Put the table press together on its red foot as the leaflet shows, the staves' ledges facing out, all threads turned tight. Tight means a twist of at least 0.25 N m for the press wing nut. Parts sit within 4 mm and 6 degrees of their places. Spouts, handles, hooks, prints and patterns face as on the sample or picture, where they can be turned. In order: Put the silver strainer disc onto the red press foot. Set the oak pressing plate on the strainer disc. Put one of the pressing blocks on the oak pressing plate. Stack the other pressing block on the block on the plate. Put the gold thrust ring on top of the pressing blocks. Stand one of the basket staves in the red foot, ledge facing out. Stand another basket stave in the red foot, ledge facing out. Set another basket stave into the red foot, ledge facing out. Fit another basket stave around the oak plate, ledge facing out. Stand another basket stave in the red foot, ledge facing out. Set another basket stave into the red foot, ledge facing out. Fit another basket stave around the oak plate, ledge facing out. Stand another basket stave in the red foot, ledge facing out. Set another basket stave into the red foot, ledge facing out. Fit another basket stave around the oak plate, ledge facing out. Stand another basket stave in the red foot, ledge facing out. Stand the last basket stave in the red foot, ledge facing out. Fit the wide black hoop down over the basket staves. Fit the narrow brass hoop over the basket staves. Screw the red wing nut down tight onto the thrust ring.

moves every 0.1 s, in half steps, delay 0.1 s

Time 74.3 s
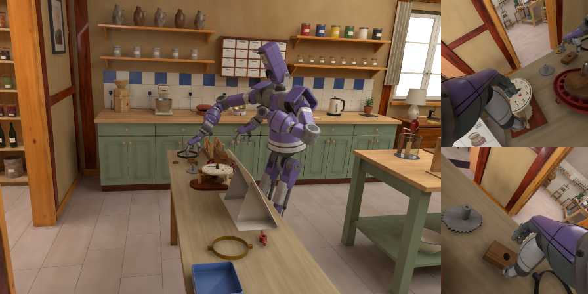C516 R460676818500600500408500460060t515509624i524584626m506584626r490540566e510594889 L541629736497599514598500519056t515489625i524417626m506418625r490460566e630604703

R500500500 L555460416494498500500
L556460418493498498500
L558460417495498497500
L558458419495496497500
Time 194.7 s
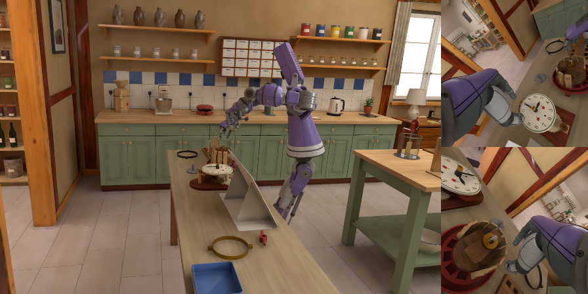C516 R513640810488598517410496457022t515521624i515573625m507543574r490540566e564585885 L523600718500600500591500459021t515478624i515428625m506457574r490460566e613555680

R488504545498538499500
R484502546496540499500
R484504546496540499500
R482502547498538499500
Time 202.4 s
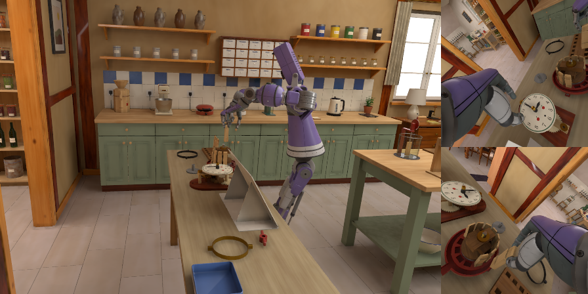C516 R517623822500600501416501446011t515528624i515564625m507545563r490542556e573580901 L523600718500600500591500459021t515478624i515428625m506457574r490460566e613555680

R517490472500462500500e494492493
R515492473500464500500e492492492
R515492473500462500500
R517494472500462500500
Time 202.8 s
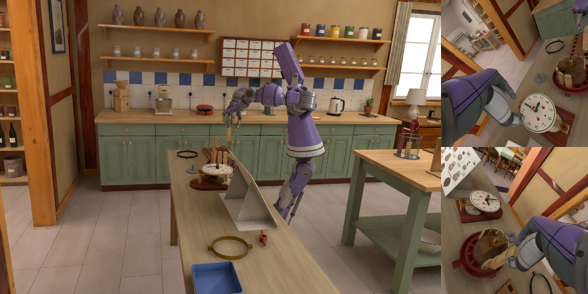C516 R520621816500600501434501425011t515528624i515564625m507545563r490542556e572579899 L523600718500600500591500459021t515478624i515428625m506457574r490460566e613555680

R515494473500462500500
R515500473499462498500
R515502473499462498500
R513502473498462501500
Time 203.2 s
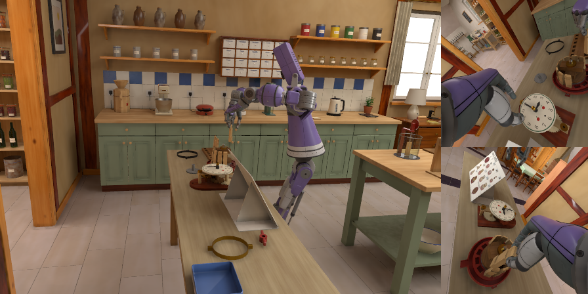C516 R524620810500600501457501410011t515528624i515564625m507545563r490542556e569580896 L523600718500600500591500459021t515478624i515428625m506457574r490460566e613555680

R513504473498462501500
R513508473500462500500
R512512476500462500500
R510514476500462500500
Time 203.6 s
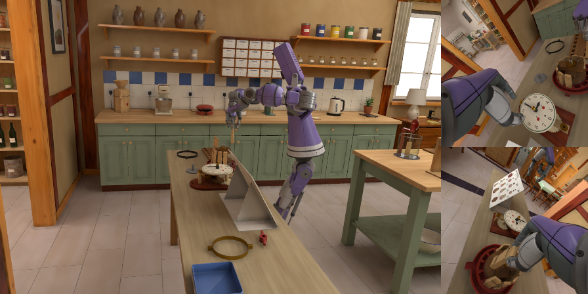C516 R527621804500600500484500401011t515528624i515564625m507545563r490542556e566583890 L523600718500600500591500459021t515478624i515428625m506457574r490460566e613555680

R509520481500464500500
R508524483500466500500e488510472
R506516490500480500500
hold
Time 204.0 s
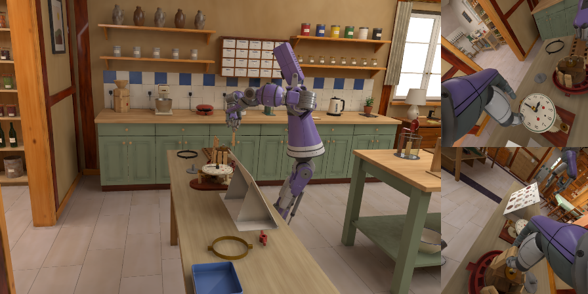C516 R529625800500600500510500401011t515528624i515564625m507545563r490542556e564586884 L523600718500600500591500459021t515478624i515428625m506457574r490460566e613555680

R501500502500500500500
hold
hold
R499508498500494500500
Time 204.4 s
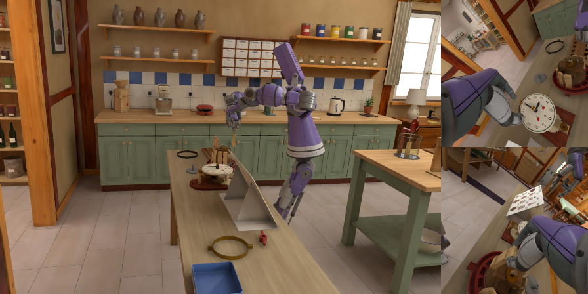C516 R529626800500600500513500401011t515528624i515564625m507545563r490542556e563586883 L523600718500600500591500459021t515478624i515428625m506457574r490460566e613555680

R501516498500488500500t500514496m499500499r500501499
R501514498500490500500
hold
hold
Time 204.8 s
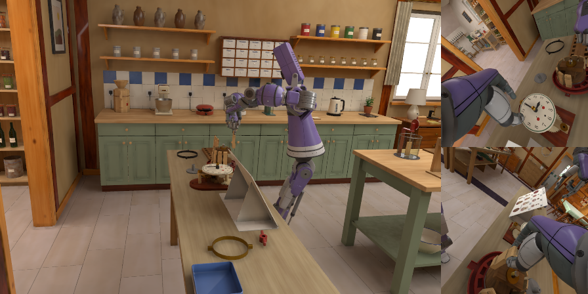C516 R529628799500600500519500402011t514528624i515564626m506545563r490543556e563587882 L523600718500600500591500459021t515478624i515428625m506457574r490460566e613555680

hold
R498516501
R498534501500502500500
R499558502499504498500
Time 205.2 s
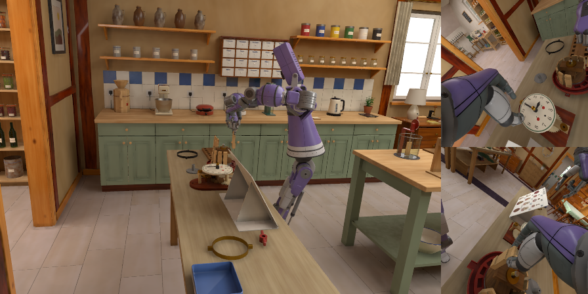C516 R529629799500600500519500402011t514528624i515564626m506545563r490543555e563588882 L523600718500600500591500459021t515478624i515428625m506457574r490460566e613555680

R499576504499504498500
R501584502
R500582500e509536493
R500566500
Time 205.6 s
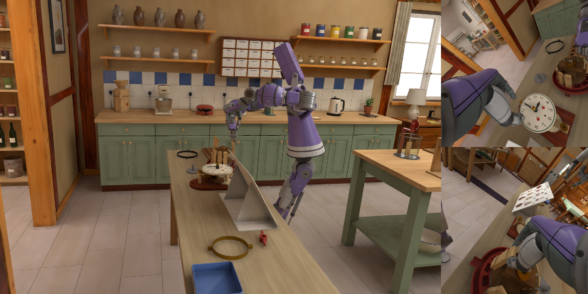C516 R529644800501600500517499401011t514528624i515564626m506545563r490543555e565596882 L523600718500600500591500459021t515478624i515428625m506457574r490460566e613555680

R500544500
R500524500
hold
hold
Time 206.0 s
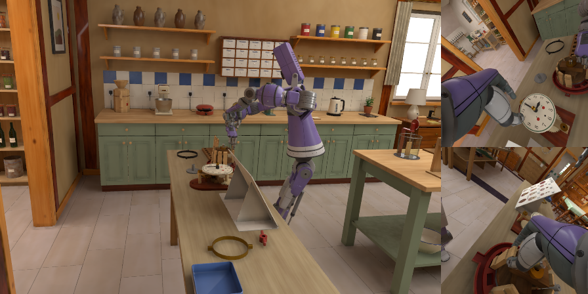C516 R529654800501600500517499402011t514528624i515564626m506545563r490543555e566600880 L523600718500600500591500459021t515478624i515428625m506457574r490460566e613555680

hold
R502502499
R502504499
R502506499
R502506499
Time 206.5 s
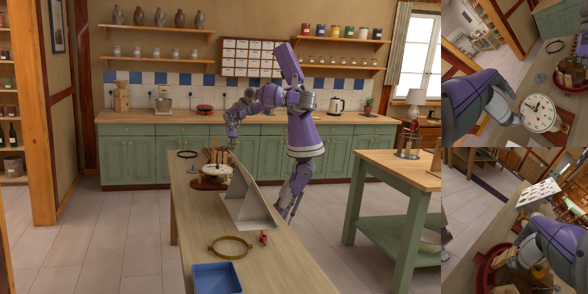C516 R529655800501600500517499401011t514528624i515564626m506545563r490543555e566601880 L523600718500600500591500459021t515478624i515428625m506457574r490460566e613555680

R502506499
R500504500
R498504501
R500504500
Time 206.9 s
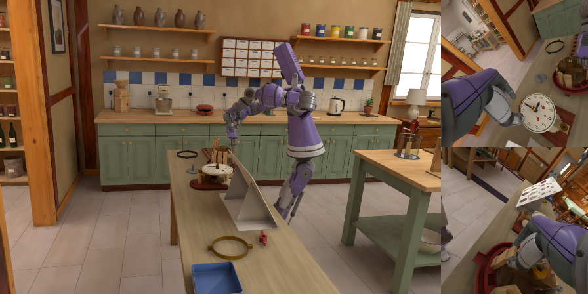C516 R529656800501600500517499401011t514528624i515564626m506545563r490543555e566601880 L523600718500600500591500459021t515478624i515428625m506457574r490460566e613555680

R500506500
Rt502514496
R500506500
R500508500
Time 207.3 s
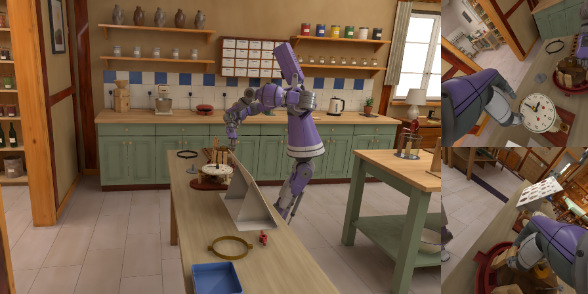C516 R529657800501600500517499402011t514528624i515564626m506545563r490543555e567602880 L523600718500600500591500459021t515478624i515428625m506457574r490460566e613555680

R500510500
R500510500
R500510500
hold
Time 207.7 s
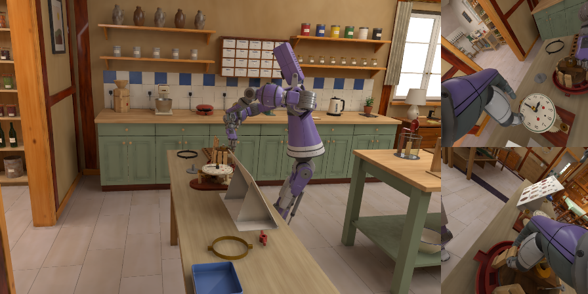C516 R529659800501600500517499401011t514528624i515564626m506545563r490543555e567603880 L523600718500600500591500459021t515478624i515428625m506457574r490460566e613555680

R500500500
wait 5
R500500500t502512497i502488496
R500498500t501505499i501495499
Rt500499500i500501500
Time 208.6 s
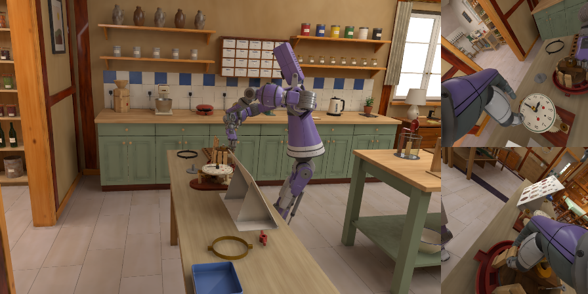C516 R529659800501600500517499401011t514528624i515564625m506545563r490543555e567603880 L523600718500600500591500459021t515478624i515428625m506457574r490460566e613555680

R500498500i500501500
R500498500t500498500i500502500
R500494500t500498500i500502500
R500482500t500495500i500505500m500500501r500500501
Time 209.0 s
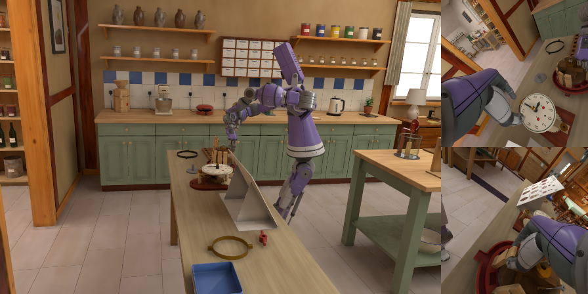C516 R529659800501600500517499402014t515526624i515566626m506545563r490543555e567603880 L523600718500600500591500459021t515478624i515428625m506457574r490460566e613555680

R499470502500502500500t500495500i500506500m500499505r500498505
R492462517499510502500t500497500i500504500m500498507r500499505
R487460535499520504500m500498508r500499505
R483462551498530507500m500500506r500499505
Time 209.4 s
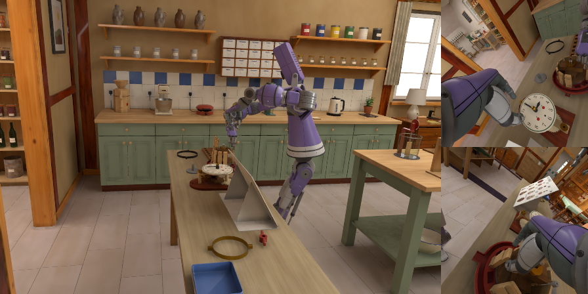C516 R528652802500600499512499401021t514522624i515572626m506543568r490542560e567601882 L523600718500600500591500459021t515478624i515428625m506457574r490460566e613555680

R481466559498534507500m500501504r500499505
R483472565498536507500m500500502r500499504
R484478569500536508500m500501502r500499502
R484488569501536510500e539480558
